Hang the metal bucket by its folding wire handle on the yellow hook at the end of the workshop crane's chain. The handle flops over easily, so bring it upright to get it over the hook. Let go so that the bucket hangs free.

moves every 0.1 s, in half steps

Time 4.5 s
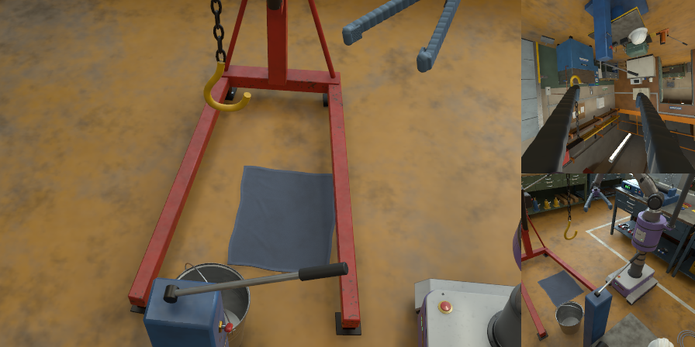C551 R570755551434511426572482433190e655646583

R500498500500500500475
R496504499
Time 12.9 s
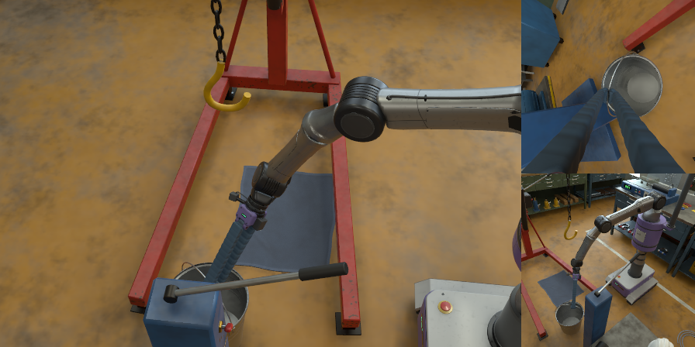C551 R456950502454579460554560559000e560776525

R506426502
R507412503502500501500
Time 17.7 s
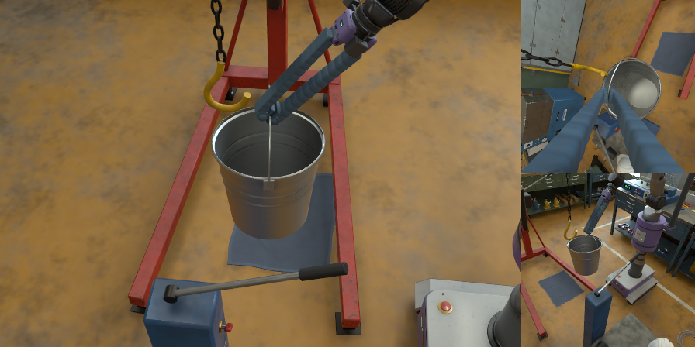C551 R503769514439579501579561508000e639605494

hold
R505492498
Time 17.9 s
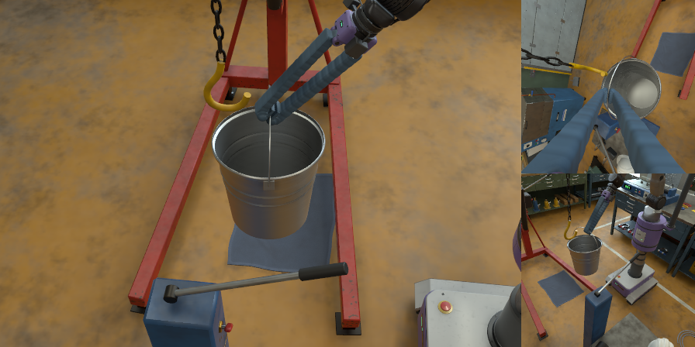C551 R503769514439579501579561508000e639605493

hold
hold
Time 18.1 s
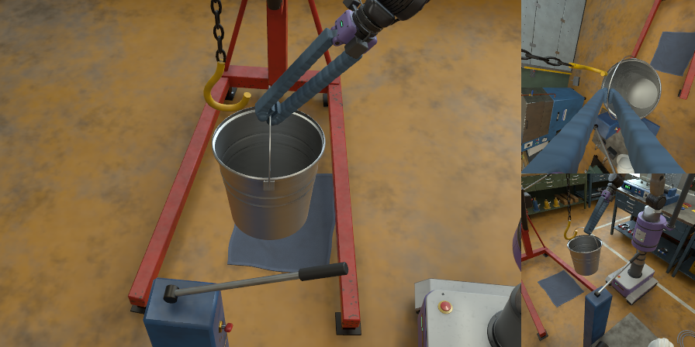C551 R503769514439579501579561508000e639605493

R501490503
R497486503
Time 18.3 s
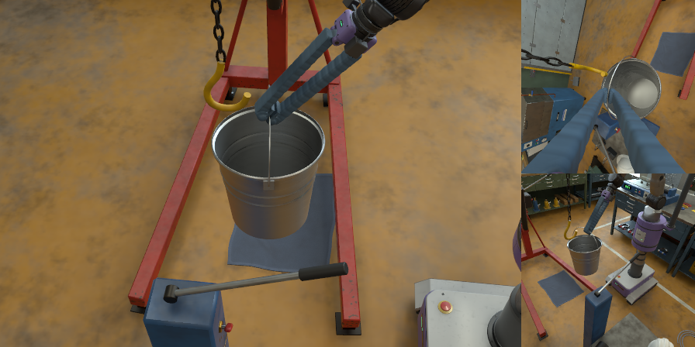C551 R503769514439579501579561508000e639605493

R492482505
R482476508
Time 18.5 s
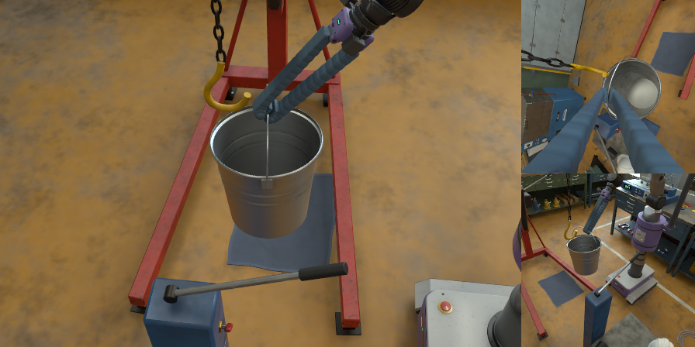C551 R501768515439579501579561508000e639605494

R471474510
R462472511
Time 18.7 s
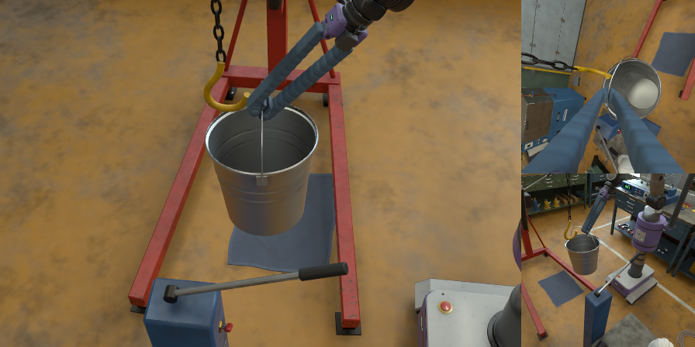C551 R498766516440580501579560508000e637606494

R453476512
R448480513
